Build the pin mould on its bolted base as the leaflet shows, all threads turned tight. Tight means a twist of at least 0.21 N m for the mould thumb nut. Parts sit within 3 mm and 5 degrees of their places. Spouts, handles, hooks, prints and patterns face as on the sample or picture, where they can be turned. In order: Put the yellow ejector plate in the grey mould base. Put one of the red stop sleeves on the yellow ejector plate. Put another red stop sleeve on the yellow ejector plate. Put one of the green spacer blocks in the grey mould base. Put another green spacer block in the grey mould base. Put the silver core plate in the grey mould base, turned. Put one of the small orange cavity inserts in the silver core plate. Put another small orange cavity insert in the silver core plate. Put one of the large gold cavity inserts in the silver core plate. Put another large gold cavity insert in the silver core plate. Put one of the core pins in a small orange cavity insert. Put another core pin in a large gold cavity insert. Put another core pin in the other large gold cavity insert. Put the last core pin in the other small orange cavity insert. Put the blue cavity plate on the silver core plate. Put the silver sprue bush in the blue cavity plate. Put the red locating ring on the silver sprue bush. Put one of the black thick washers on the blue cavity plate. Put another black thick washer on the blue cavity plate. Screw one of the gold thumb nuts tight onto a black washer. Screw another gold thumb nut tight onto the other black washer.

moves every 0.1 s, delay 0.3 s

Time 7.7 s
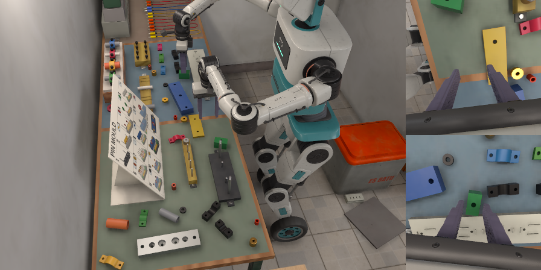C547 R476766610500600500503500600040e531683659 L504767530500600500402500483058e533703460

L481512491e500504501
L487510494
L492506497
L496503499
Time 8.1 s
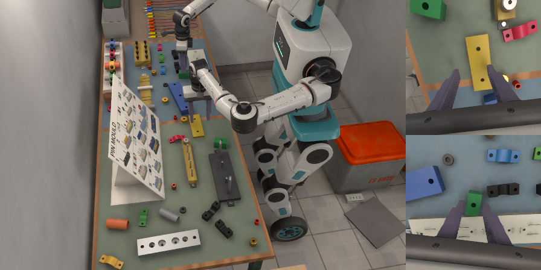C547 R476766611500600500503500600040e531682659 L495770526500600500402500483058e532702460

hold
hold
L500505500
L500510500
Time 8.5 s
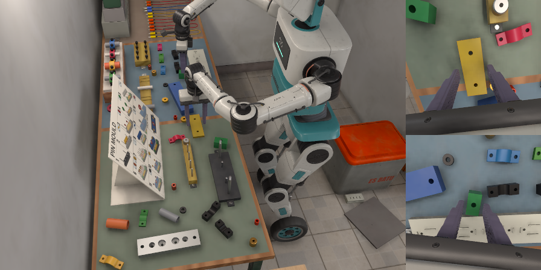C547 R476766610500600500503500600040e531682659 L492772525500600500402500483058e532703461

L501511500
L500509500
L500506500
hold
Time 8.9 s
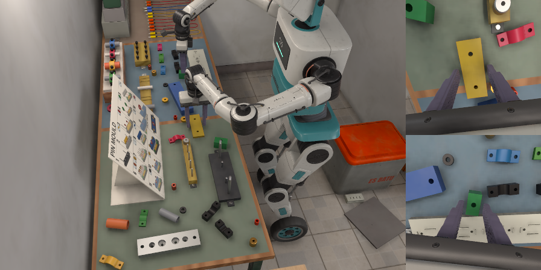C547 R476766610500600500503500600040e531682659 L492775525500600500402500483058e532704461

hold
L500500499499500500460
L500500499499500500460
L500500500500500500460
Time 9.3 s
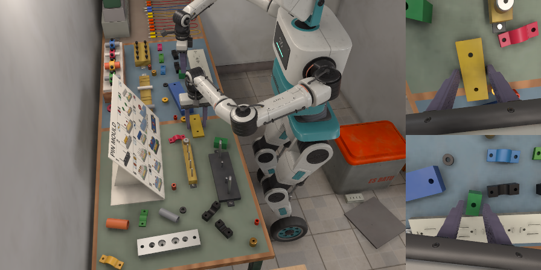C547 R476766610500600500503500600040e531682659 L492777525500600500402500483058e533705461

L500500500500500500460
L500499500500500500490
L500494500500500500490
L500487499501500500490
L501476494
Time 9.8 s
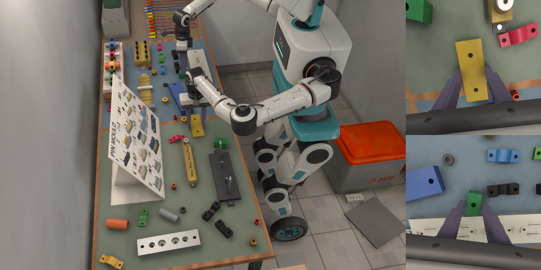C547 R476766610500600500503500600040e531682659 L492777524500600499402500483048e533705461

L502468487
L505471473
L507479460
L508489452e521491465
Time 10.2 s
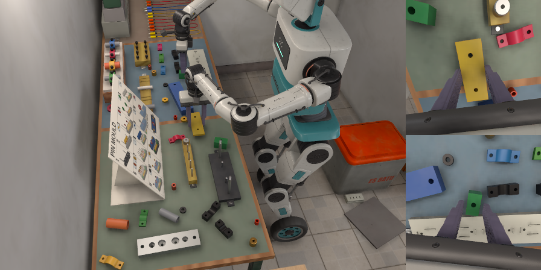C547 R476766610500600500503500600040e531682659 L492771523500600500402500483048e533703459

L509495450
L510498449
L510499449
L509498449
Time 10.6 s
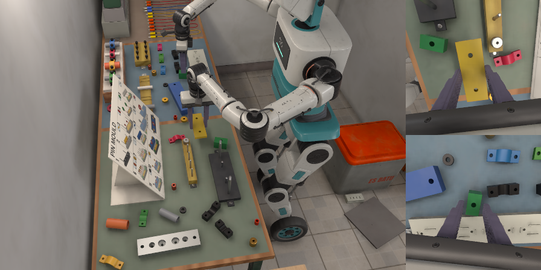C547 R476766610500600500503500600040e531682659 L495762507499600501402500483048e540698446

L509498448
L510499448499501499500
L512499450e532494479
L520500457
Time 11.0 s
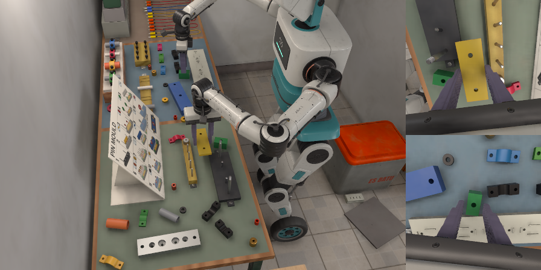C547 R476766610500600500503500600040e531682659 L499761484499600501402500483048e554698432

L528501465
L531503479
L529504492
L521503499
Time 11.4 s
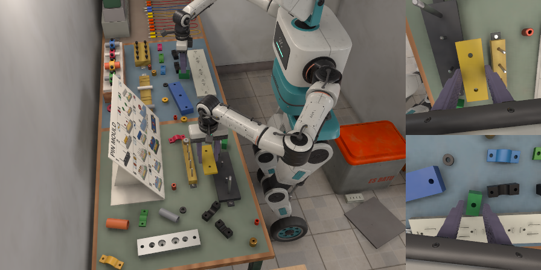C547 R476766610500600500503500600040e531682659 L505761463500600500401500484048e569696422

L513502501
L506501501
L502500500
hold
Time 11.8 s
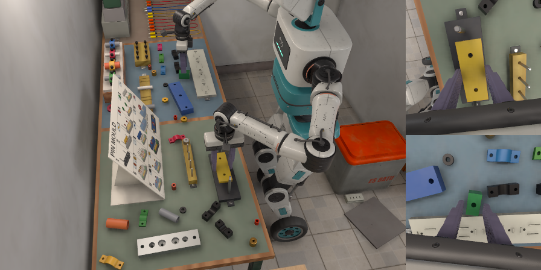C547 R476766610500600500503500600040e531682659 L518763457500600500401500484048e581696417

hold
L499502500
L499506501
L499509501
L500511500500500501500
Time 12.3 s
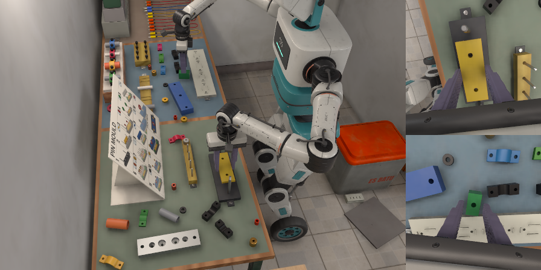C547 R476766610500600500503500600040e531682659 L519763457500600500401500484048e582696416

L500515500
L500517500
L500513500
L500508500
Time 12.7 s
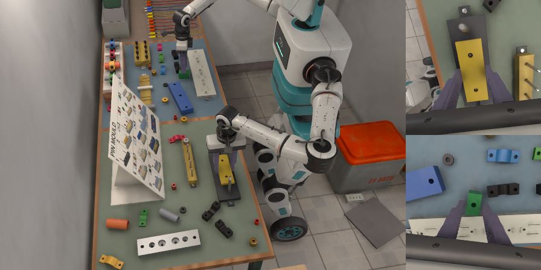C547 R476766610500600500503500600040e531682659 L519767457500600500401500484048e582697417

L500504500
hold
hold
L500501500501500500510
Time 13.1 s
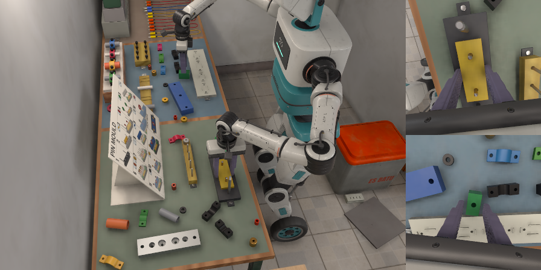C547 R476766610500600500503500600040e531682659 L519773457500600500401500484048e582698417

L500501500501500500508
hold
hold
hold
hold
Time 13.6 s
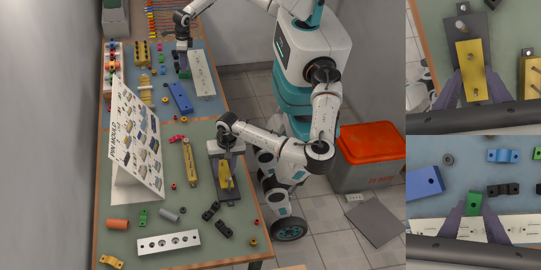C547 R476766611500600500503500600040e531682659 L519773457500600499401500484049e582698417

L500497500
L500491500
L499480501500497500500
L498468502500493500500
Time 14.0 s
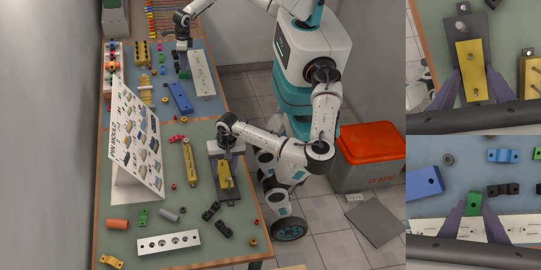C547 R476766610500600500503500600040e531682659 L519773457500600500401500483056e582698417

L495459508500490500500
L491454515500487500500e481487505
L485459524500486500500
L478469534500486499500
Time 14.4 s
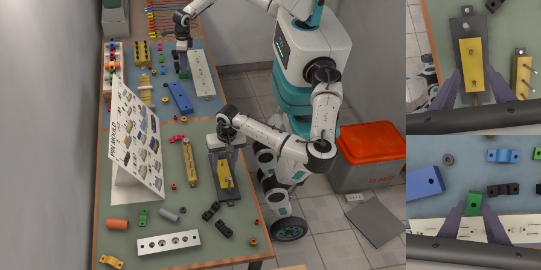C547 R476766610500600500503500600040e531682659 L518762458500600500403500476056e582696417

L474483542500486499500
L471496545500486500500
L471505545500486500471
L471511545500486500500
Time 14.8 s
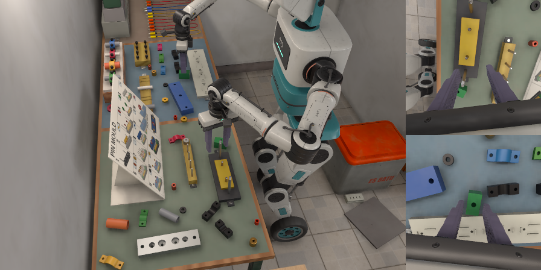C547 R476765610500600500503500600040e531682659 L510746470500600500410500456056e570692421

L471513545500486501500e463501534
L471513545500486501500e467500536
L471513545500486501500
L472514545501486501500
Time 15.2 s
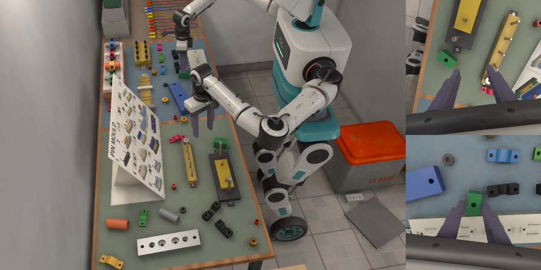C547 R476766610500600500503500600040e531682659 L498749491501600500422501438056e550692435

L471514545501486501500
L471514545500486501500
L471515544500486501500
L472516542500486502500
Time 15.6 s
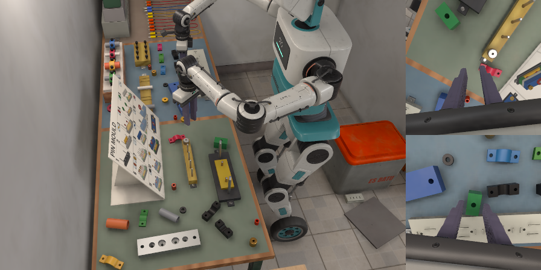C547 R476766610500600500503500600040e531682659 L483755513501600500439500420027e533694458

L476519535500488502500
L483523526501490501500
L489522515501492501500
L494517505500495501500
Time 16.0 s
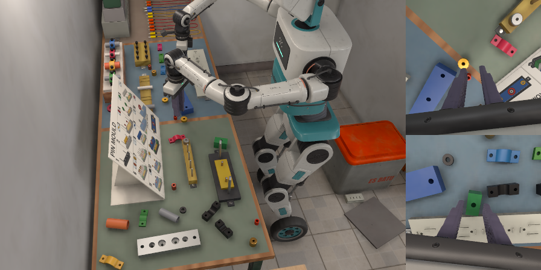C547 R476766610500600500503500600040e531682659 L473761530501600499455499411027e527696476

L498510501500498501500e501501500
hold
hold
hold
